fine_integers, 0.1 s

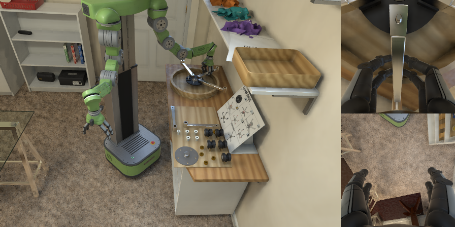R 325 -510 976, 0 0 -100, 86 52 0, 126, tips 18 -74 147, 18 74 147, -18 74 147, -18 -74 147. L 258 682 851, 0 0 -100, -99 16 0, 19, tips 18 16 145, 18 -18 146, -18 -17 146, -18 16 145. Base. Camera 1225 -994 1978, -47 59 -65, 74 67 7
32543,-51012,97555,-15426,-27355,25,12610,1842,-7384,14667,1842,7366,14673,-1842,7366,14673,-1842,-7366,14673,25776,68162,85144,-20325,23936,-77,1861,1848,1625,14525,1842,-1835,14555,-1842,-1730,14577,-1842,1585,14525,0,0,0

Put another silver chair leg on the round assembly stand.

32528,-51015,97560,-15422,-27347,1,12610,1842,-7381,14668,1842,7362,14674,-1842,7362,14675,-1842,-7362,14674,25767,68146,85292,-20323,23934,-69,1149,1848,1632,14527,1842,-1840,14559,-1842,-1734,14581,-1842,1591,14530,6,-15,-2
